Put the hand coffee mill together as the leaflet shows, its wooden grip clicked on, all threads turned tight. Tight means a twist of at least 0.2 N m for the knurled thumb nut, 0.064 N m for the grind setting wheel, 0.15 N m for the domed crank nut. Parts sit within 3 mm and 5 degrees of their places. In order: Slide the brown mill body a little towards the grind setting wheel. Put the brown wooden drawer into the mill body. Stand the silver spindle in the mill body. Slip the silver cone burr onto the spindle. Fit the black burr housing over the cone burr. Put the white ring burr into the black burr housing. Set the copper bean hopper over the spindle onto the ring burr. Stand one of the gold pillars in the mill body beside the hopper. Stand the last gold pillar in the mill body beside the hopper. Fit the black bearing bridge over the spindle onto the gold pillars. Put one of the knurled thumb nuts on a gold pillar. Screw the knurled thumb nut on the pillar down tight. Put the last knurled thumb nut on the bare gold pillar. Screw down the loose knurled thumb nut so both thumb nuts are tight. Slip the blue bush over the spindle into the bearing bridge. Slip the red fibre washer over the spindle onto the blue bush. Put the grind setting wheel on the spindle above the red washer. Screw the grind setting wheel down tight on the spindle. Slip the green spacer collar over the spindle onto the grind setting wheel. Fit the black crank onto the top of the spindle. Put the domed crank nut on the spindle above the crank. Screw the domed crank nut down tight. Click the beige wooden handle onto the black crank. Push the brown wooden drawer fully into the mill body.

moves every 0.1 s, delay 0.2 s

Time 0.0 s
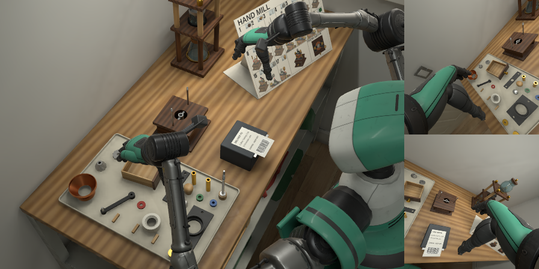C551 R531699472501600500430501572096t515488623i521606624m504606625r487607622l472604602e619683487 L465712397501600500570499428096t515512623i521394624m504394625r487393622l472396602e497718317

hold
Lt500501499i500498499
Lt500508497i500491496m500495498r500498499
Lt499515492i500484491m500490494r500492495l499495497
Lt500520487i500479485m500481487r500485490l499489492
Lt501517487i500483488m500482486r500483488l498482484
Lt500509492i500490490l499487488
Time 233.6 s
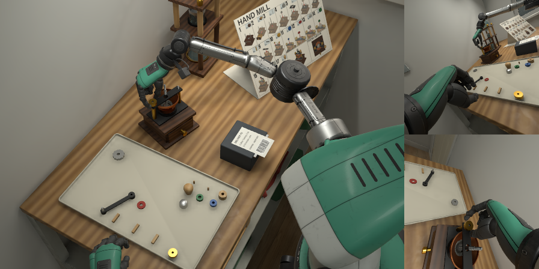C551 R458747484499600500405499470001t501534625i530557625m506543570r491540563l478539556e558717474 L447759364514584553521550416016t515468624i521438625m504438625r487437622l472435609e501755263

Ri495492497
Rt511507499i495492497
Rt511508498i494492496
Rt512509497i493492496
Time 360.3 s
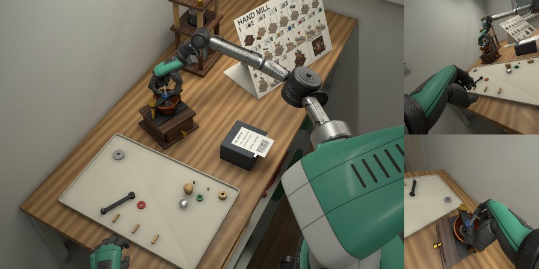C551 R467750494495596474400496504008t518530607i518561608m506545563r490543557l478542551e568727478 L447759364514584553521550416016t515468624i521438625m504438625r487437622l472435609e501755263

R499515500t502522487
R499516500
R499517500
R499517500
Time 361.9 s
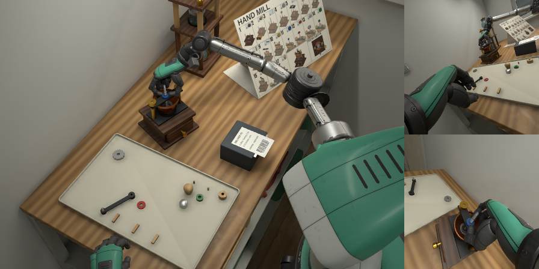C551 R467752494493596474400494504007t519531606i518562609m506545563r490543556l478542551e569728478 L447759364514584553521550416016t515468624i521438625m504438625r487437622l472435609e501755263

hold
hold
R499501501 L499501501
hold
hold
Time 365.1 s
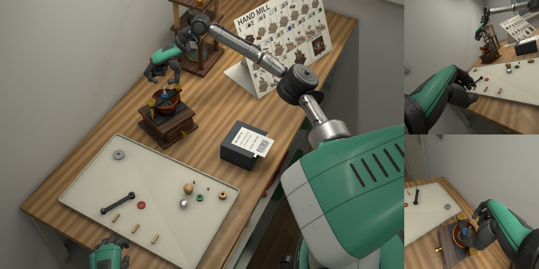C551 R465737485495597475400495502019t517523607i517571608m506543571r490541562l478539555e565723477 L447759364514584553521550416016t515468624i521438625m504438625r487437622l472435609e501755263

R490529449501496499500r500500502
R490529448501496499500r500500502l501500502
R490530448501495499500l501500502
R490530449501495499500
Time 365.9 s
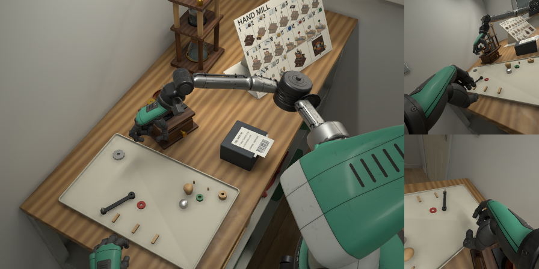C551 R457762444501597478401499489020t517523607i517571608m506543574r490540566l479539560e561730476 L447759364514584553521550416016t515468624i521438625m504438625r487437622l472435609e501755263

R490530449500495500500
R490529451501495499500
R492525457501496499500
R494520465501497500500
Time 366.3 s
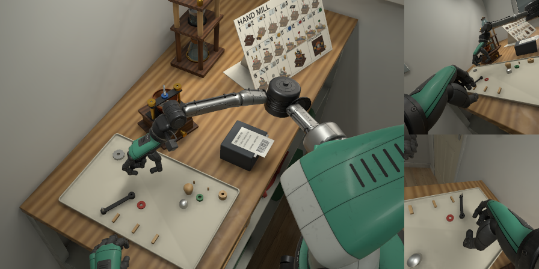C551 R453772426504598478401500483020t517523607i517571608m506543574r490540566l479539560e552733472 L447759364514584553521550416016t515468624i521438625m504438625r487437622l472435609e501755263

R496513476
R498508485500499500500
R499504493
hold
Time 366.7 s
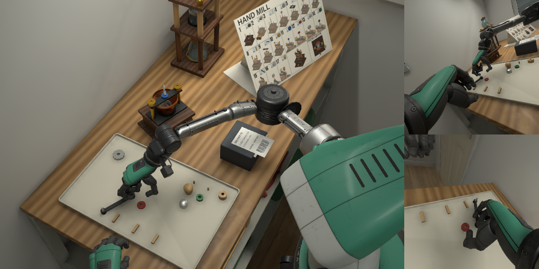C551 R451779414505598479402501480020t517523607i517571608m506543574r490540566l479539560e547736469 L447759364514584553521550416016t515468624i521438625m504438625r487437622l472435609e501755263

hold
hold
R501512502
R501524503500500501500
R501525502e502506501
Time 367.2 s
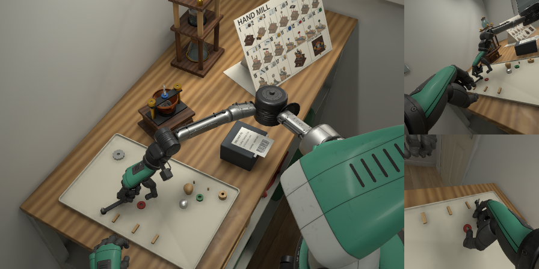C551 R451780414505598479402501480020t517523607i517571608m506543574r490540566l479539560e546736468 L447759364514584553521550416016t515468624i521438625m504438625r487437622l472435609e501755263

R500514501
R500505500
hold
hold
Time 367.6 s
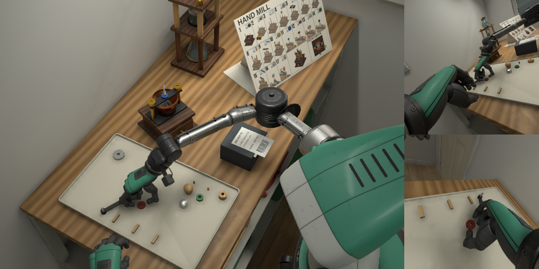C551 R451788415504598479402500480020t517523607i517571608m506543574r490540566l479539560e547738469 L447759364514584553521550416016t515468624i521438625m504438625r487437622l472435609e501755263

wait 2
R500501499
hold
R500501500
R500501500
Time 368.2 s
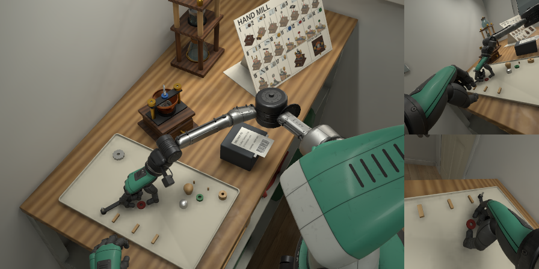C551 R451788415504598479402500480020t517522606i517571608m506543574r490540566l479539560e547738468 L447759364514584553521550416016t515468624i521438625m504438625r487437622l472435609e501755263

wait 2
Rt500505500i500495500
hold
R500501500i501495500
Ri501495500
Ri501495500
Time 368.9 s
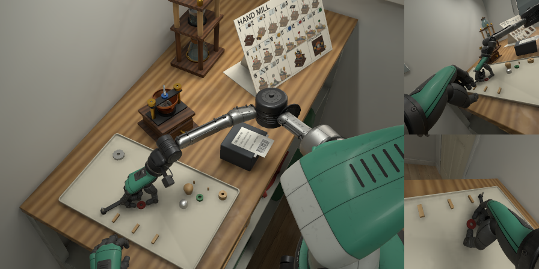C551 R451788415504598479402500480014t517526606i517566608m506543574r490540566l479539560e547738468 L447759364514584553521550416016t515468624i521438625m504438625r487437622l472435609e501755263

Rt500503500i500495500
Rt500504500i500495500
Rt500501499i500499499
Rt501503499i501497498m500500498r500500498l500500498
Rm500500497r500500497l501500497
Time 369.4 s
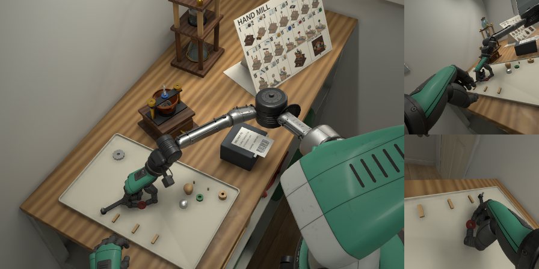C551 R451788415504598479402500480011t517527607i518563608m506543574r490540566l479539560e547738468 L447759364514584553521550416016t515468624i521438625m504438625r487437622l472435609e501755263

Rt500503499m500500497
Ri500496498m500500497r500500497l501501497
Rm500500497r500500497
hold
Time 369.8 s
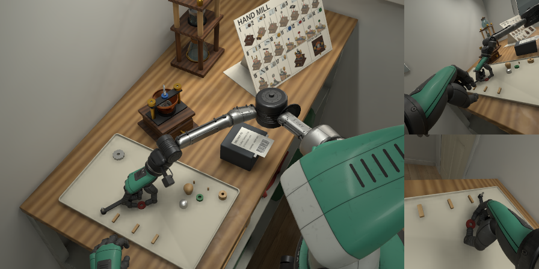C551 R451788415504598479402500480011t518528607i518563608m507543570r490540562l479540556e547738468 L447759364514584553521550416016t515468624i521438625m504438625r487437622l472435609e501755263

Ri501495498m500500497r500500497l500500498
R500496500
R500485500t499503498m500500497r500501497l500500498
R501472506t499502498m500500497l500501498
R504461517500502500500t499500499i500497499m500501498l500501499
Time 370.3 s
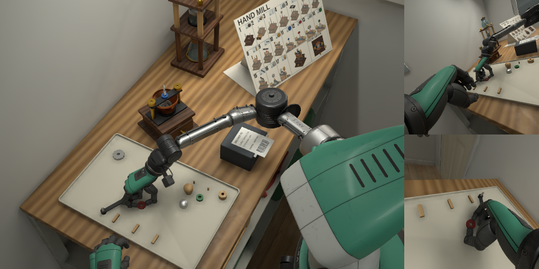C551 R451786415504598479402500480010t518528607i518563608m507543566r490540559l479540553e547738469 L447759364514584553521550416016t515468624i521438625m504438625r487437622l472435609e501755263

R507459531500504500500m500501501r500501500l500501501
R509464542500505500500m500500502r500501501l500500502e520485512
R510469547500505500500m500500503r500500502e522487512
R510471549500505500500e520489510
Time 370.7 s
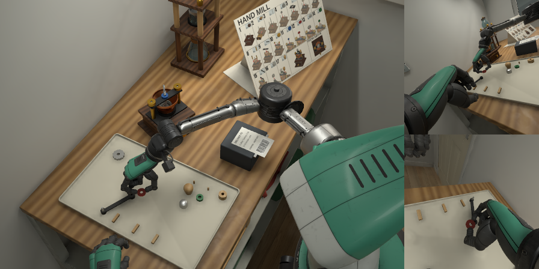C551 R453772423503598479401500483011t517527607i518563608m507544565r490542558l478541553e553733472 L447759364514584553521550416016t515468624i521438625m504438625r487437622l472435609e501755263

R510472549500505499500e518491508
R509471549500505500500
R510471548500506500500
R510471548500506500500
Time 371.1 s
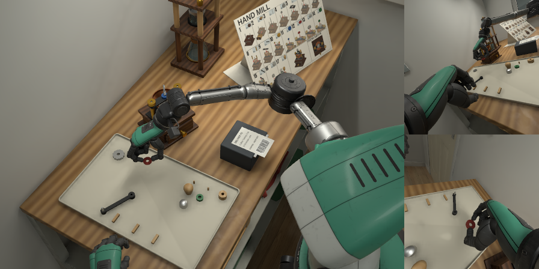C551 R457760443502598479400500491011t517527607i518563608m507544567r490541560l478541554e561728476 L447759364514584553521550416016t515468624i521438625m504438625r487437622l472435609e501755263

R510471548501506499500
R510472548501505499500
R510471548500505500500
R510472548500506500500
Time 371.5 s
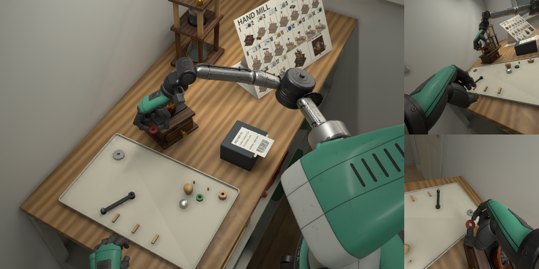C551 R461747465500598479400500500011t517527607i518563608m507544567r490541560l478541554e565726477 L447759364514584553521550416016t515468624i521438625m504438625r487437622l472435609e501755263

R510472548500506500500e500489499
R509474547500506500500e497488498
R508482540500505500500e497491498
R506499527e498497500
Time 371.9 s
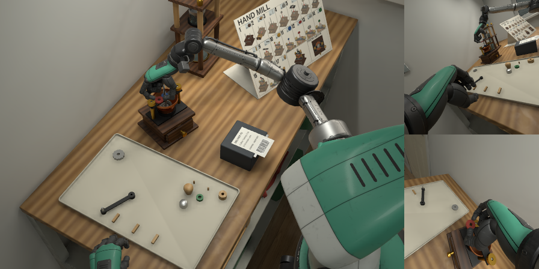C551 R465736485498598479400499508011t517527607i518563608m507544567r490541560l478541554e565722477 L447759364514584553521550416016t515468624i521438625m504438625r487437622l472435609e501755263

R503508515t500502499i501497499
R501510506501501500500t499501499
R500505501
hold
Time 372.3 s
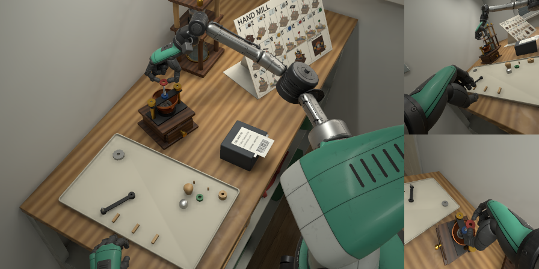C551 R467737493498598479401500511011t517527607i518563608m507544567r490541560l478541554e565722477 L447759364514584553521550416016t515468624i521438625m504438625r487437622l472435609e501755263

Rt500501499
hold
hold
R500501500
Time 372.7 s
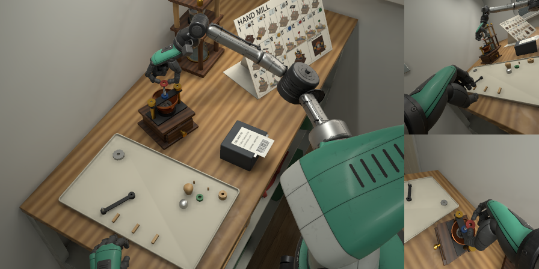C551 R467737493497598479401500511011t517527606i518563608m507544567r490541560l478541554e565722477 L447759364514584553521550416016t515468624i521438625m504438625r487437622l472435609e501755263

R499503500499500500500
R499505500498500500500
R499506500
R500505500
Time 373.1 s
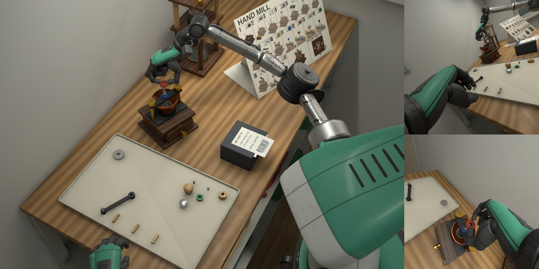C551 R467738493497598479401500511011t517527607i518563608m507544567r490541560l478541554e565722477 L447759364514584553521550416016t515468624i521438625m504438625r487437622l472435609e501755263

R500503500
hold
hold
hold
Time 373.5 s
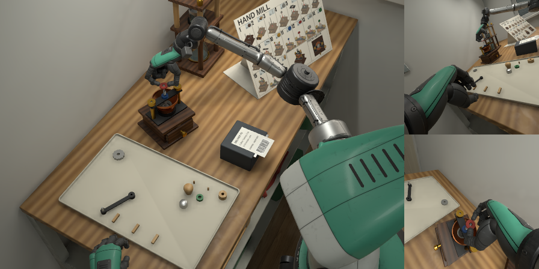C551 R467740493497597478401500511011t517527607i518563608m507544567r490541560l478541554e565723477 L447759364514584553521550416016t515468624i521438625m504438625r487437622l472435609e501755263

R500504500
R501509500
R501515500
R500517500
R500516500
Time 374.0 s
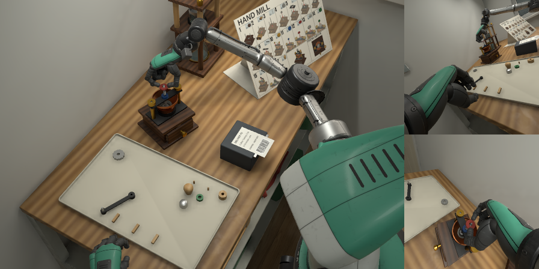C551 R467743493497597478401500511011t517527607i518563608m507544567r490541560l478541554e566724478 L447759364514584553521550416016t515468624i521438625m504438625r487437622l472435609e501755263

R500512500
R501507500
hold
hold
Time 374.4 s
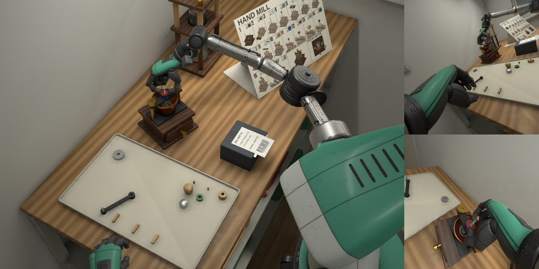C551 R467749493497597478401500511011t517527607i518563608m507544567r490541560l478541554e568726478 L447759364514584553521550416016t515468624i521438625m504438625r487437622l472435609e501755263

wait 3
R500500500
R500502500
R500503500
R500503500
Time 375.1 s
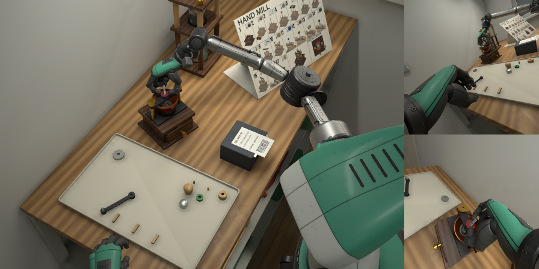C551 R467749493497597478401500511011t517527607i518563608m507544567r490541560l478541554e568726478 L447759364514584553521550416016t515468624i521438625m504438625r487437622l472435609e501755263

R500502500
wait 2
Ri500499499
Rt500500501i500499500
Rt500499500i500501500
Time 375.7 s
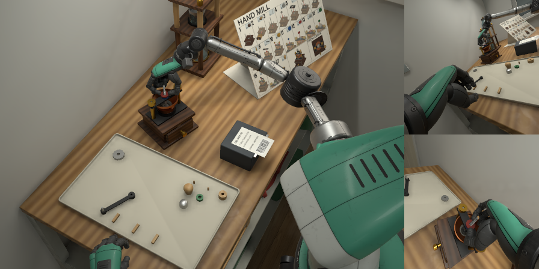C551 R467750493497597478401500511011t517527606i518563608m507544567r490541560l478541554e568726478 L447759364514584553521550416016t515468624i521438625m504438625r487437622l472435609e501755263

Rt500498500i500502500
Rt500497500i500503500
Rt500497500i500503500
Rt499499500i499504500m500500502r500500502l500500502
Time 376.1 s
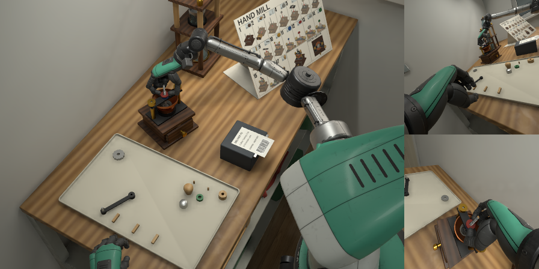C551 R466750493497597478401500511013t517526606i518564608m507544567r490541560l478541554e568726478 L447759364514584553521550416016t515468624i521438625m504438625r487437622l472435609e501755263

Rt500501500m500500504r500498503l501498503
Rm500500505r500498503l500499504
Rm500500504r500499503l501499503
Rm500500503l500500502
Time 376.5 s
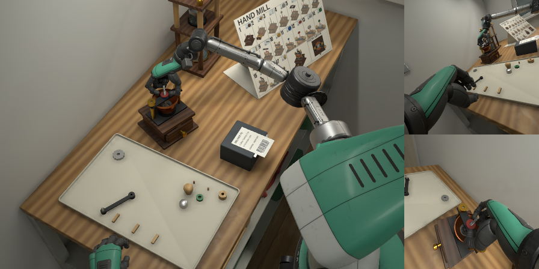C551 R466750493497597478401500511017t517525607i517569608m506544570r490540562l479539557e568726478 L447759364514584553521550416016t515468624i521438625m504438625r487437622l472435609e501755263

Rr500500502
Rr500500502l500500501
R500493499
R500482499
R499468498t499494500i499505500
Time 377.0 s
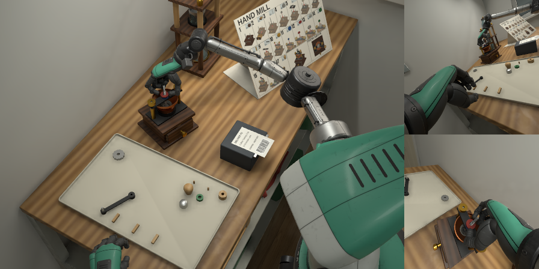C551 R467750493498597478401500511016t517525607i517569608m506544574r491540566l479539559e568726478 L447759364514584553521550416016t515468624i521438625m504438625r487437622l472435609e501755263

R496455496t499491501i499509500
R486463487502498500500i499508500
R472489474505496500500e475490490
R461514465507495500500t500498500e474497489
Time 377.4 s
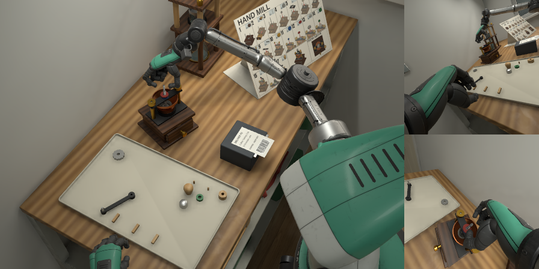C551 R464735491497598478401499510028t516517607i516577608m506544574r491540566l479539560e562721476 L447759364514584553521550416016t515468624i521438625m504438625r487437622l472435609e501755263

R458524464507496500500
R459526464507496500500
R461528465508496500500
R463530466508495500500
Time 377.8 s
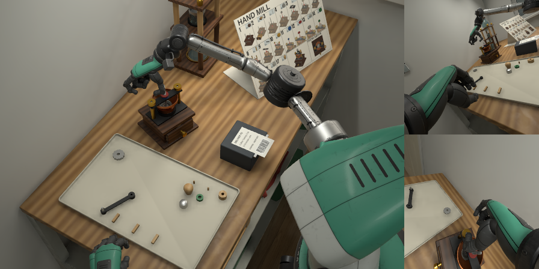C551 R450741479499599486400500504030t516516607i516578608m506544574r491540566l479539560e550721471 L447759364514584553521550416016t515468624i521438625m504438625r487437622l472435609e501755263

R465536468508495500500
R470542472507496500500
R476547478e483514486
R483546486e490515490
